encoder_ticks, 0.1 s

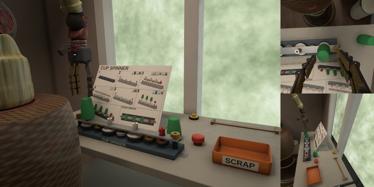R joints -2 -3 34 122 2 27 13, 397 14 180, 0 2 -100, 22 97 2, 68. Torso joints 260. Camera -302 -488 338, 92 33 -21, 33 -94 -4
2031,2009,2433,3439,2070,2355,2193,68,260

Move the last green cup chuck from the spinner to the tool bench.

2049,2008,2433,3440,2052,2354,2191,68,260
